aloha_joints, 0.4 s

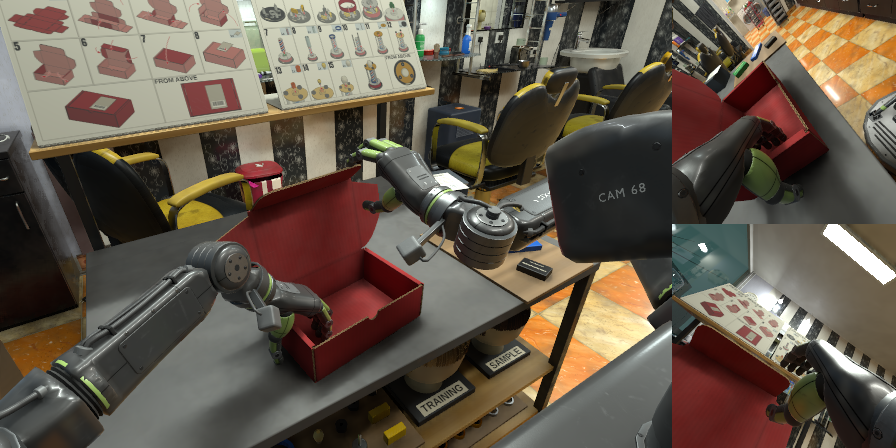R joints 107 39 -92 133 4 -86 94, 507 -67 1113, 89 12 -44, 43 6 90, 60, tips 15 9 124, 21 84 126, 4 84 126, -13 85 122, -28 87 109. L joints 91 44 -85 102 108 -63 -29, 449 89 878, 1 2 -100, -11 99 2, 70, tips 15 -4 124, 21 -89 126, 4 -88 125, -13 -90 122, -27 -91 109. Torso joints 280. Base. Camera 11 252 1366, 77 -41 -49, -49 -87 -3
[1.593, 0.775, -1.481, 1.784, 1.893, -1.106, -0.507, 0.73, 0.015, -0.004, 0.124, 0.021, -0.089, 0.126, 0.004, -0.088, 0.125, -0.013, -0.090, 0.122, -0.027, -0.091, 0.109, 1.871, 0.689, -1.613, 2.323, 0.074, -1.497, 1.636, 0.62, 0.015, 0.009, 0.124, 0.021, 0.084, 0.126, 0.004, 0.084, 0.126, -0.013, 0.085, 0.122, -0.028, 0.087, 0.109, 0.280, 0.000, 0.000, 0.000]

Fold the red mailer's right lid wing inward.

[1.590, 0.763, -1.498, 1.776, 1.880, -1.117, -0.501, 0.77, 0.015, -0.004, 0.124, 0.021, -0.089, 0.126, 0.003, -0.097, 0.127, -0.013, -0.089, 0.122, -0.027, -0.092, 0.109, 1.899, 0.740, -1.582, 2.385, 0.167, -1.509, 1.610, 0.62, 0.015, 0.010, 0.125, 0.021, 0.084, 0.126, 0.004, 0.085, 0.125, -0.013, 0.085, 0.121, -0.028, 0.086, 0.109, 0.280, 0.000, 0.000, 0.000]
